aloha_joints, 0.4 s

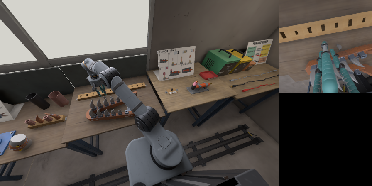R joints -20 -12 57 48 -26 89 -26, 625 323 84, 1 1 -100, 54 -84 0, 36. Torso joints 699. Base. Camera 14 148 729, 63 -17 -76, -27 -96 0
[-0.354, -0.217, 0.990, 0.835, -0.457, 1.556, -0.458, 0.28, 0.699, 0.000, 0.000, 0.000]

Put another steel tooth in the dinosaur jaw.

[-0.329, -0.248, 1.042, 0.906, -0.397, 1.400, -0.410, 0.28, 0.699, 0.000, 0.000, 0.000]
